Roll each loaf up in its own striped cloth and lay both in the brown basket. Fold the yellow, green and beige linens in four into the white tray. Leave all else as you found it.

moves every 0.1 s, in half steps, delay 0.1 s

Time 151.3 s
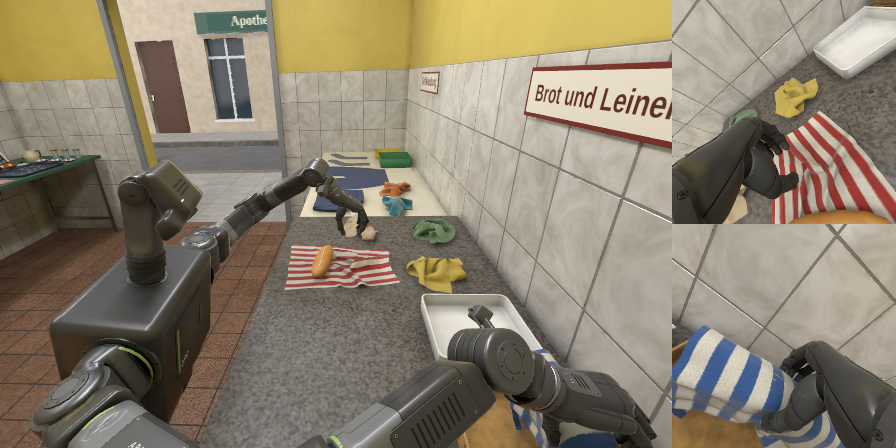C524 R589614322537593499593463495060t516496624i521572625m504572625r487571622l472568609e479588286 L509615491500600500400500496035t515478624i521428625m504428625r488428622l473425609e422605518

R565508491499500494500
R559520492499500494500
R551530494499500492500
R531546495
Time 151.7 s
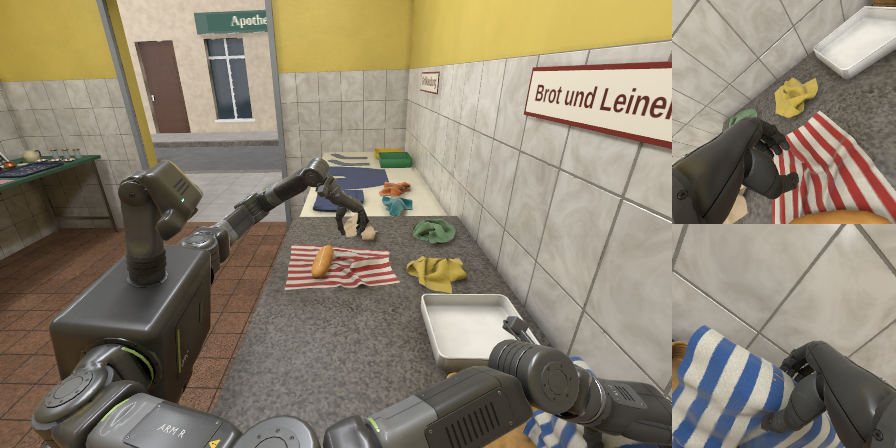C524 R602618321541591498591459496060t516496624i521572625m504572625r487571622l472568609e485593297 L509615491500600500400500496035t515478624i521428625m504428625r488428622l473425609e422605518

R510556497500500496500
R492556497
R482548498500500500500
R476534499502500502500
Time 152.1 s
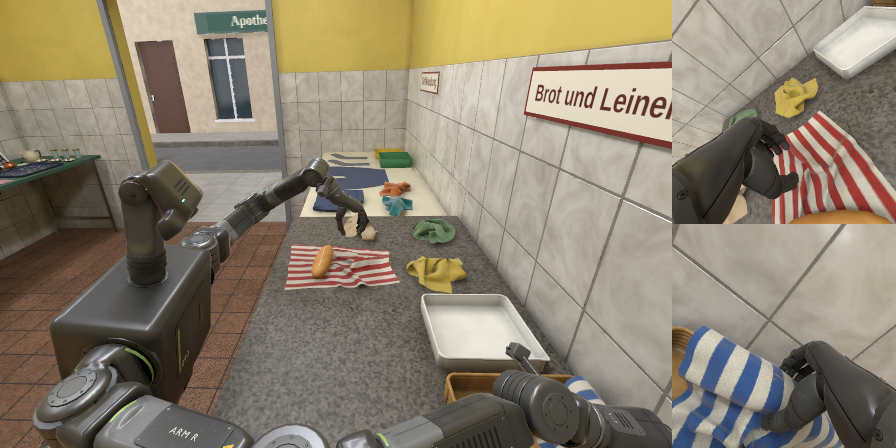C524 R603630320542591498591458496060t516496624i521572625m504572625r487571622l472568609e486598295 L509615491500600500400500496035t515478624i521428625m504428625r488428622l473425609e422605518

R476520501502500502500
R484508498
hold
hold
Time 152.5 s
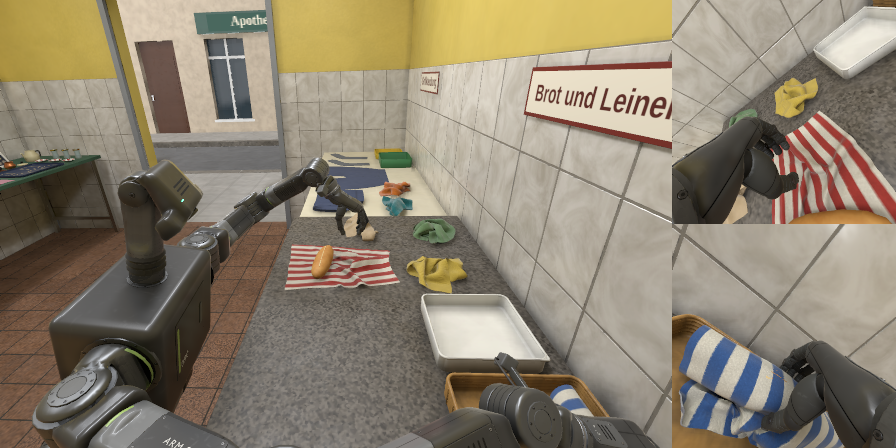C524 R600633321541591498591459495060t516496624i521572625m504572625r487571622l472568609e484599292 L509615491500600500400500496035t515478624i521428625m504428625r488428622l473425609e422605518

hold
R496496500
R494496499
R486496498500500502500
R476498499
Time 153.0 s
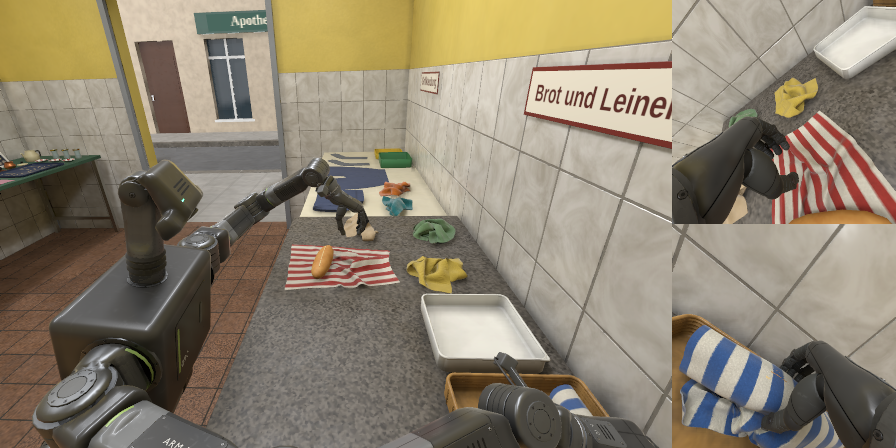C524 R599633321541591498591459495060t516496624i521571625m504572625r487571622l472568609e484599291 L509615491500600500400500496035t515478624i521428625m504428625r488428622l473425609e422605518

R466498500500500504500e486486476
R456500499499502506500
R452502501499500508500
R452506501499500508500
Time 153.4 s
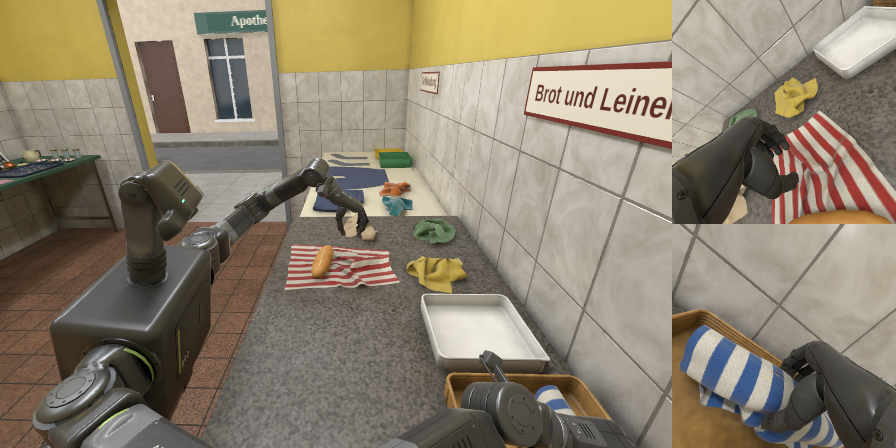C524 R590634321537593498593463495060t516496624i521571625m504572625r487571622l472568609e480596285 L509615491500600500400500496035t515478624i521428625m504428625r488428622l473425609e422605518

R454508499501500508500
R456510499501500508500
R464510500501500508500
R476508501501500506500
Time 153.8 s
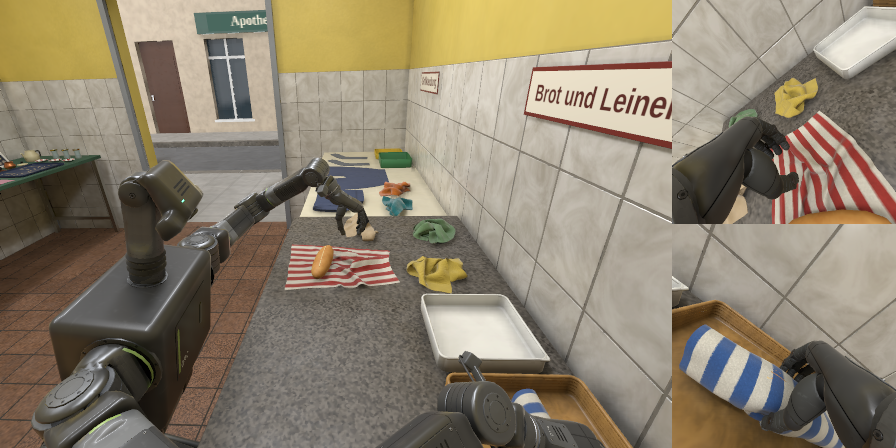C524 R581637321532595498595468495060t516496624i521571625m504572625r487571622l472568609e476596279 L509615491500600500400500496035t515478624i521428625m504428625r488428622l473425609e422605518

R488502499
R494498499
hold
hold
hold
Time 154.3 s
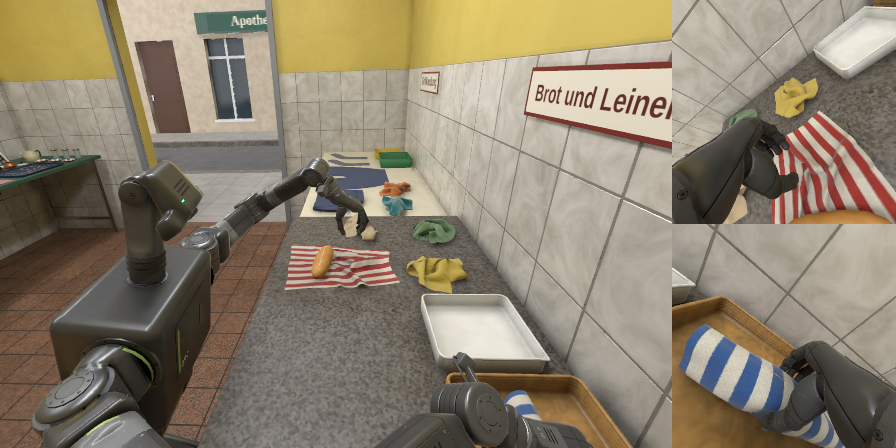C524 R580637321531595498595469495060t516496624i521571625m504572625r487571622l472568609e476596278 L509615491500600500400500496035t515478624i521428625m504428625r488428622l473425609e422605518

R498500498
R498504498
R498508498
R498508500
R498508500
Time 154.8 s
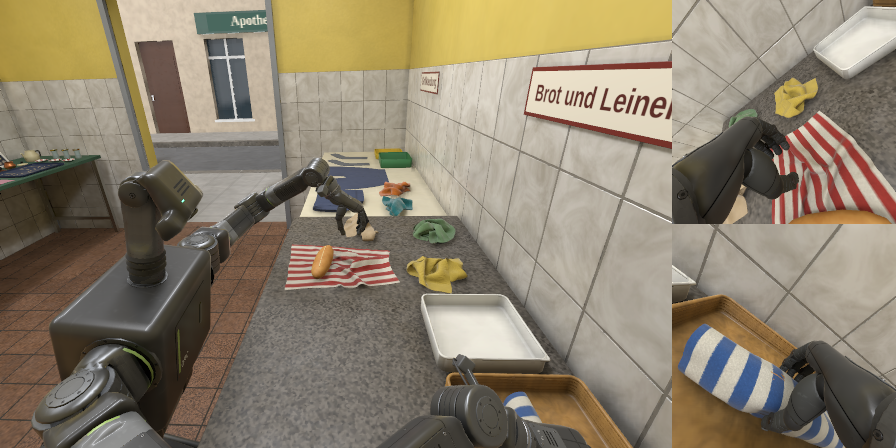C524 R580639321531595498595469495060t516496624i521571625m504572625r487571622l472568609e476596278 L509615491500600500400500496035t515478624i521428625m504428625r488428622l473425609e422605518

R498506500
R498494498
hold
hold
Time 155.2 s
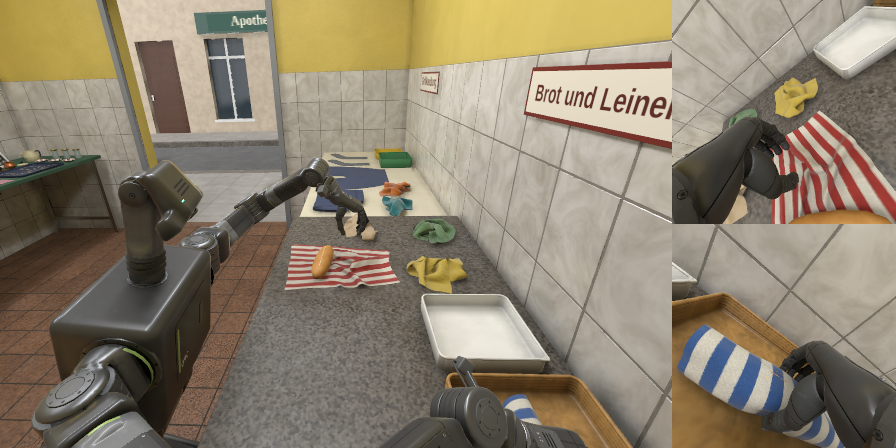C524 R580639321531595498595469495060t516496624i521571625m504572625r487571622l472568609e476596279 L509615491500600500400500496035t515478624i521428625m504428625r488428622l473425609e422605518

hold
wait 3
R506498499
R516496498
R524496499
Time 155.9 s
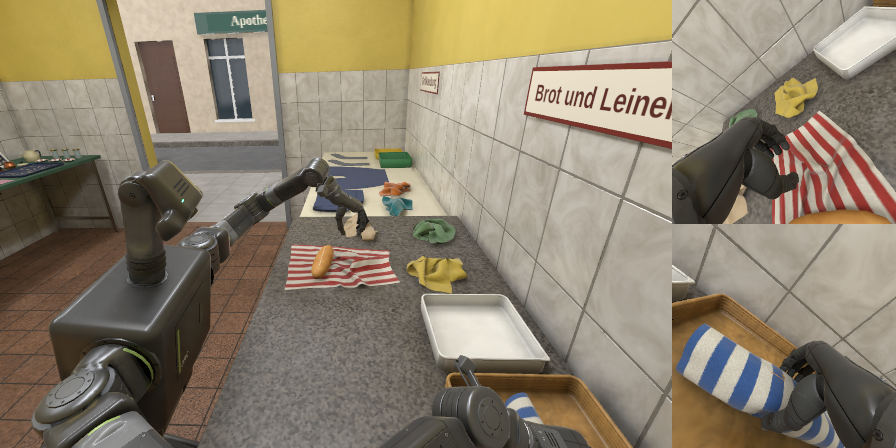C524 R582639321531595498595469495060t516496624i521571625m504572625r487571622l472568609e477597280 L509615491500600500400500496035t515478624i521428625m504428625r488428622l473425609e422605518

R530496497
R534498498
R535498496
R534496498
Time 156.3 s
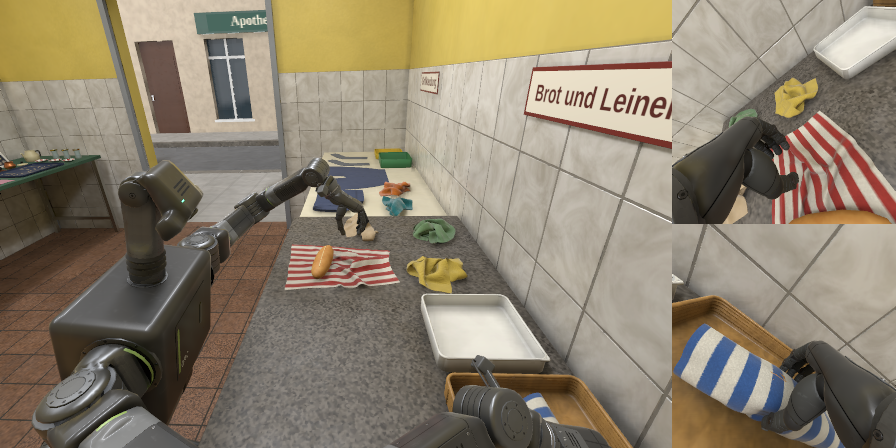C524 R589639321531595498595469495060t516496624i521571625m504572625r487571622l472568609e481598286 L509615491500600500400500496035t515478624i521428625m504428625r488428622l473425609e422605518

R532496498
R534496498
R533498496
R525496497
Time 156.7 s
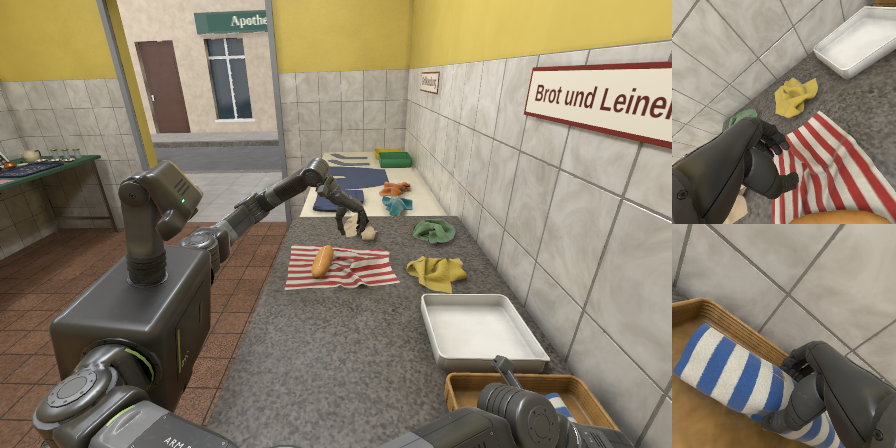C524 R597639321530595498595470495060t516496624i521571625m504572625r487571622l472568609e485599294 L509615491500600500400500496035t515478624i521428625m504428625r488428622l473425609e422605518

R516498498
hold
R500498498
hold
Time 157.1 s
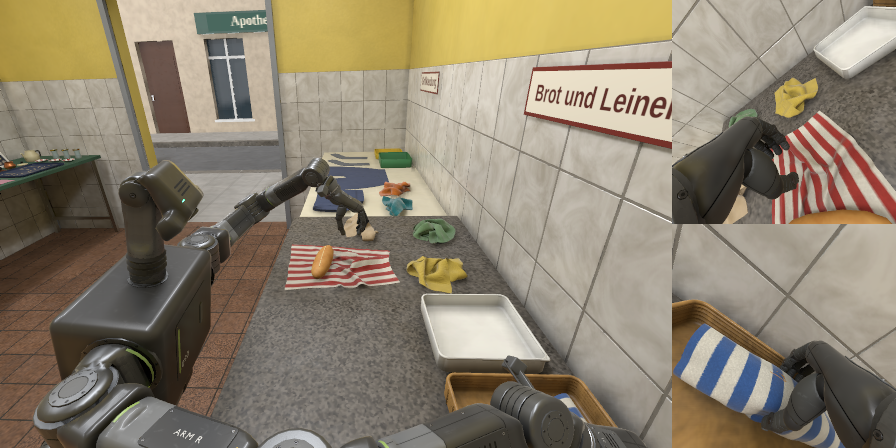C524 R600639321531595498595469495060t516496624i521571625m504572625r487571622l472568609e486600297 L509615491500600500400500496035t515478624i521428625m504428625r488428622l473425609e422605518

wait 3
R496498500
R494502499
R492504497
R492504497
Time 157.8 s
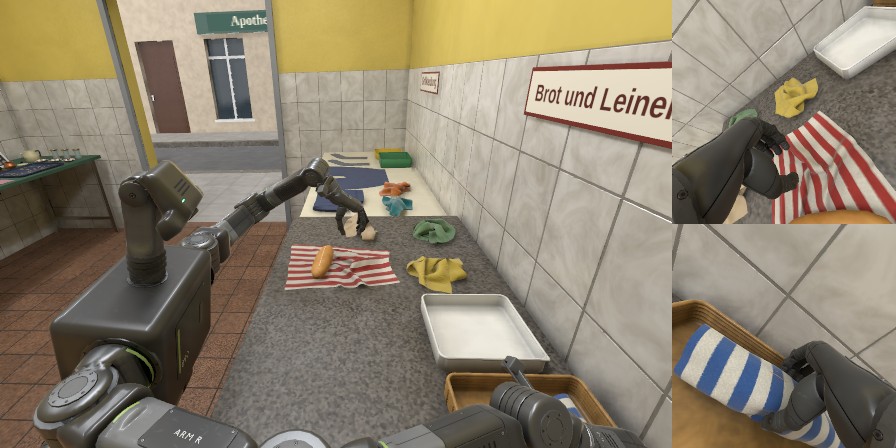C524 R599640321531595498595469495060t516496624i521571625m504572625r487571622l472568609e486600296 L509615491500600500400500496035t515478624i521428625m504428625r488428622l473425609e422605518

R492504497
R492506497
hold
hold
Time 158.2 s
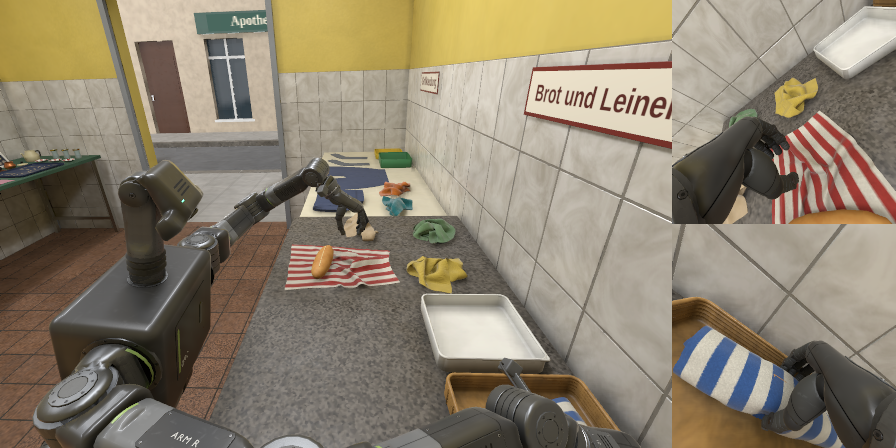C524 R598640321531595498595469495060t516497624i521572625m504572625r487571622l472568609e486600295 L509615491500600500400500496035t515478624i521428625m504428625r488428622l473425609e422605518

Rr501498499
R498504498
hold
Rr500499500
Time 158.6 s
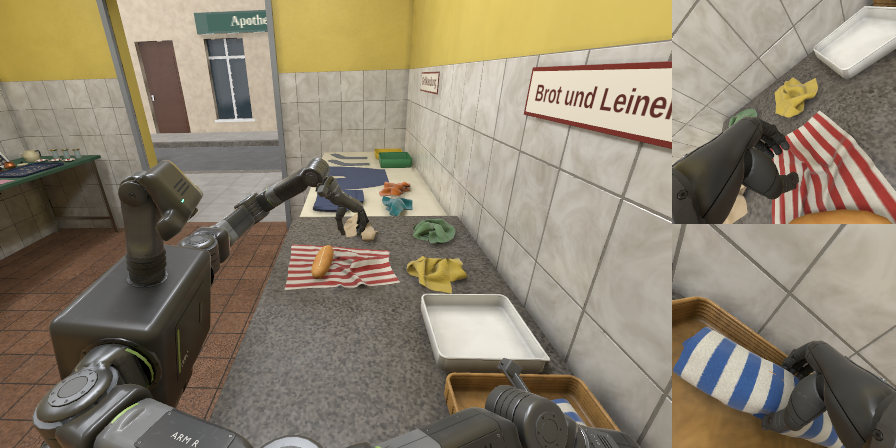C524 R598640321531595498595469495060t516497624i521572625m504573625r488572621l472568609e486600295 L509615491500600500400500496035t515478624i521428625m504428625r488428622l473425609e422605518

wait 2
R494504497t499511501i500495499m500500499r500501500l500502500
R492504497t499508501i500505501m500508501r500509501l500509501
R490504495t500504500i500517500m500517500r500518500l498523499
R490502495t500501500i500519499m500518500r500519500l499524498
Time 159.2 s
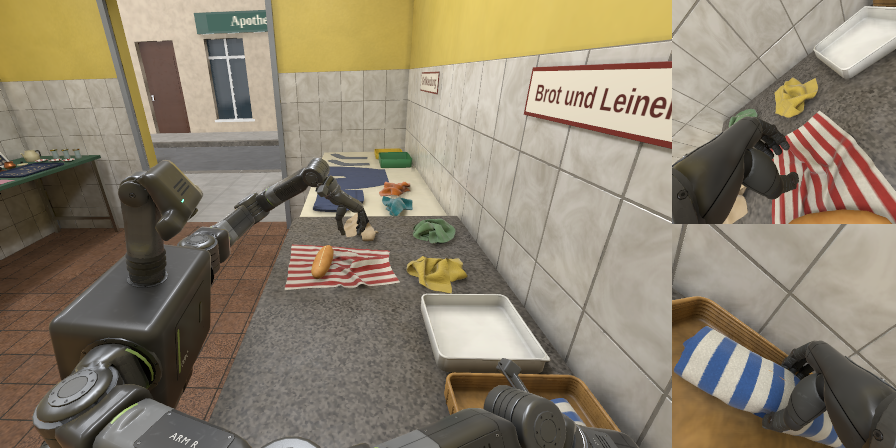C524 R597641321531595498595469495061t515501624i521577626m504578626r487578622l472574610e485600294 L509615491500600500400500496035t515478624i521428625m504428625r488428622l473425609e422605518

R490498497i500516499l501516497
R490496499i500507500
Ri500501500
hold
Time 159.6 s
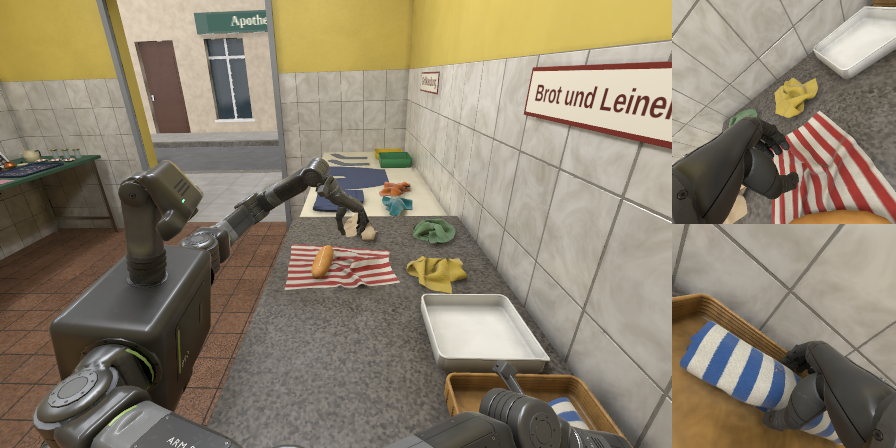C524 R596641320531595498595469495078t515500624i521595626m504593625r487594622l472594607e484600292 L509615491500600500400500496035t515478624i521428625m504428625r488428622l473425609e422605518

hold
R498498500
hold
hold
R496498500
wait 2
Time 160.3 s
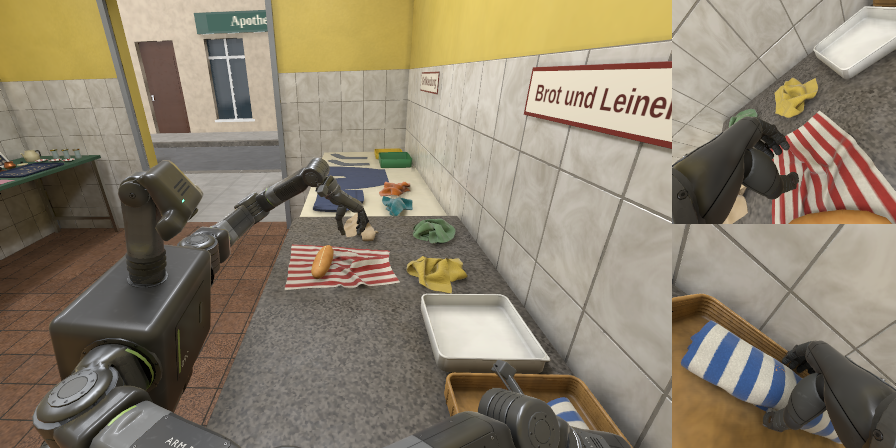C524 R596641321531595498595469495078t515500624i521593625m504593625r487594622l473595607e484600292 L509615491500600500400500496035t515478624i521428625m504428625r488428622l473425609e422605518

hold
R496472500 L496498481i500499500r500499500
R490444499 L494500463
R474418501500498502500 L492502445
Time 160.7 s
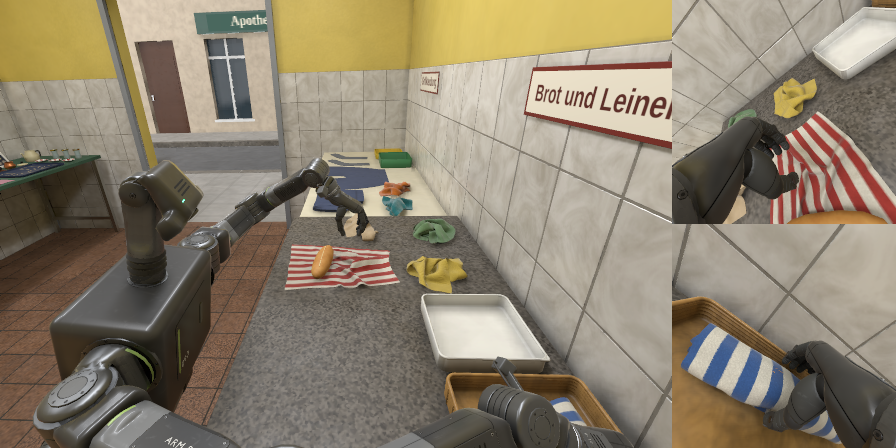C524 R595636321531595498595469495078t515500624i521593625m504593625r487594622l473595607e484597292 L509616487500600500400500496036t515478624i521428625m504428625r487427622l473425609e423605518

R453410503499498506500 L489502434
R434414511501498506500 L488502428
R417430519501498506500 L490502426
R405452526501498508500 L490504426
